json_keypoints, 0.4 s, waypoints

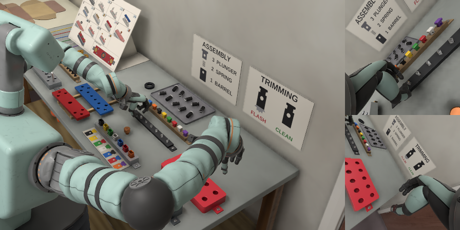R 452 -426 193, 0 0 -100, 99 17 0, 37, tips 13 14 105, 18 65 105, 3 64 106. L 586 78 23, 8 -2 -100, -98 17 -9, 6, tips 15 -26 91, 15 -53 91, 5 -37 62. Base. Camera -229 -843 934, 59 55 -60, 69 -72 3
{"right": {"points": [451.7, -425.0, 312.9, 423.5, -430.5, 192.9, 480.2, -420.7, 192.9], "thumb": [12.9, 14.5, 104.8], "index": [18.2, 64.8, 105.3], "middle": [3.3, 64.3, 105.6]}, "left": {"points": [575.6, 80.2, 142.4, 573.0, 80.5, 21.8, 598.2, 76.3, 24.0], "thumb": [14.6, -26.4, 90.6], "index": [14.9, -52.8, 91.5], "middle": [5.4, -36.5, 61.9]}, "base": [0.0, 0.0, 0.000]}

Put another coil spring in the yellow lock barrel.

{"right": {"points": [452.0, -425.1, 312.8, 423.7, -430.5, 192.8, 480.4, -420.7, 192.8], "thumb": [13.0, 14.2, 104.8], "index": [18.1, 64.7, 106.0], "middle": [3.3, 64.4, 105.6]}, "left": {"points": [576.1, 76.9, 128.9, 573.6, 77.3, 8.3, 598.5, 72.8, 10.4], "thumb": [14.7, -25.9, 89.7], "index": [14.9, -52.7, 91.4], "middle": [5.4, -37.0, 61.7]}, "base": [0.1, 0.1, 0.000]}
